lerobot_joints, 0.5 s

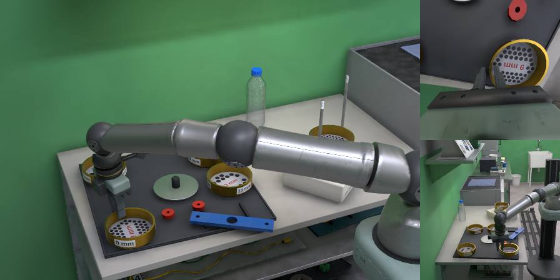R joints 25 78 -43 39 39 76 114, 590 -450 774, -8 -2 -100, -26 97 0, 19. Torso joints 466. Camera 820 860 1761, -30 -81 -51, -93 36 -2
{"j1.pos": 25.2, "j2.pos": 77.5, "j3.pos": -43.1, "j4.pos": 39.0, "j5.pos": 39.5, "j6.pos": 75.8, "j7.pos": 114.5, "grip.pos": 17, "t1.pos": 466.4}

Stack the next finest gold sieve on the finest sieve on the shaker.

{"j1.pos": 25.3, "j2.pos": 78.0, "j3.pos": -42.9, "j4.pos": 38.9, "j5.pos": 39.5, "j6.pos": 75.3, "j7.pos": 114.5, "grip.pos": 17, "t1.pos": 466.4}
